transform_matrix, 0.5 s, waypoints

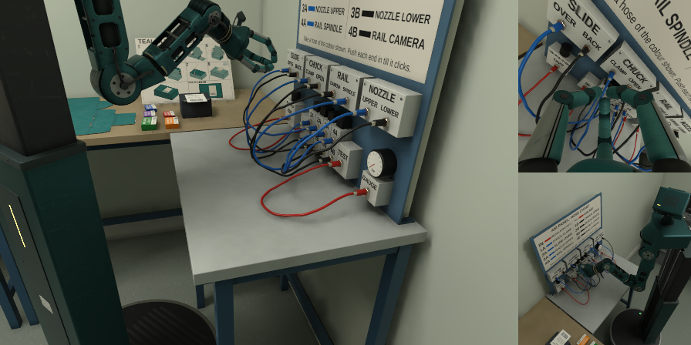R 498 -137 273, 67 -55 -50, -52 -83 20, 8, tips 0 -13 151, 10 6 151, -10 6 151. Base. Camera -360 -697 444, 73 50 -46, 57 -82 2
matrix: 0.523 -0.525 0.671 0.498 -0.131 -0.828 -0.546 -0.137 0.842 0.198 -0.502 0.273; gripper: 0.008; thumb: 0.000 -0.013 0.151; index: 0.010 0.006 0.151; middle: -0.010 0.006 0.151
base: 0.000 0.000 0.000

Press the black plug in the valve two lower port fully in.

matrix: 0.480 -0.652 0.587 0.457 -0.485 -0.755 -0.442 -0.180 0.731 -0.072 -0.678 0.274; gripper: 0.013; thumb: 0.000 -0.015 0.153; index: 0.012 0.007 0.153; middle: -0.013 0.008 0.153
